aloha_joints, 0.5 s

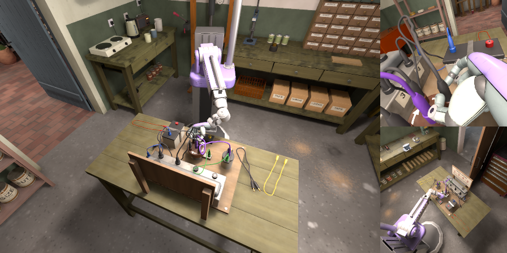R joints -14 75 34 -65 -73 167, 653 -41 968, 77 -29 -57, -37 -93 -1, 2, tips 21 31 104, 19 63 103, 7 33 70, -8 28 64, -17 31 56. Torso joints 705. Base. Camera 1298 37 1762, -69 -10 -72, -12 99 -2
[-0.251, 1.307, 0.034, -1.140, -1.267, 2.907, 0.02, 0.021, 0.031, 0.104, 0.019, 0.063, 0.103, 0.007, 0.033, 0.070, -0.008, 0.028, 0.064, -0.017, 0.031, 0.056, 0.705, 0.000, 0.000, 0.000]

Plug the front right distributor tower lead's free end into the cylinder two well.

[-0.268, 1.317, 0.023, -1.136, -1.286, 2.906, 0.18, 0.017, 0.022, 0.105, 0.017, 0.074, 0.105, 0.006, 0.036, 0.085, -0.009, 0.030, 0.076, -0.018, 0.032, 0.070, 0.706, 0.000, 0.000, 0.000]
